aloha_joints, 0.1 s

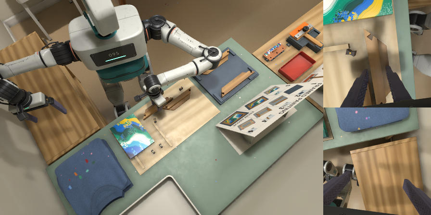R joints 131 81 -97 120 114 -115 44, 310 -370 206, 0 0 -100, 0 -100 0, 128. L joints 88 40 -85 124 -89 94 14, 353 128 39, 0 0 -100, -94 -35 0, 42. Torso joints 262. Base. Camera 764 84 1027, -37 6 -93, 29 95 -5
[1.536, 0.690, -1.492, 2.156, -1.560, 1.636, 0.252, 0.33, 2.286, 1.406, -1.693, 2.090, 1.988, -2.008, 0.773, 1.00, 0.262, 0.000, 0.000, 0.000]

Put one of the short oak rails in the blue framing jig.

[1.522, 0.692, -1.502, 2.158, -1.581, 1.625, 0.252, 0.33, 2.286, 1.406, -1.693, 2.090, 1.988, -2.008, 0.773, 1.00, 0.262, 0.000, 0.000, 0.000]
